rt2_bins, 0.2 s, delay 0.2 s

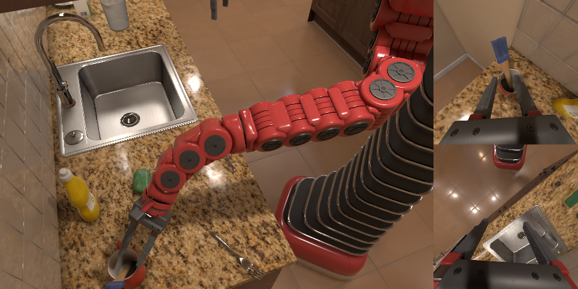R 632 4 1249, 0 0 -100, 0 100 0, 80. L 505 775 1062, 18 64 -74, 98 -3 21, 37. Camera 225 909 1784, 26 -56 -79, -91 -42 0

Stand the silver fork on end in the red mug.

0 128 129 128 128 128 128 0 122 118 134 124 128 138 136
